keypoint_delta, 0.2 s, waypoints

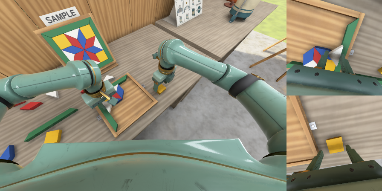R 96 433 302, -1 100 0, 74 1 67, 72. L -168 420 185, 0 100 0, -75 0 -66, 37. Base. Camera 484, 0 88 48, 100 0 0

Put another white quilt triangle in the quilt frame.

R501513506 L503503497507501506493501492 B500500500
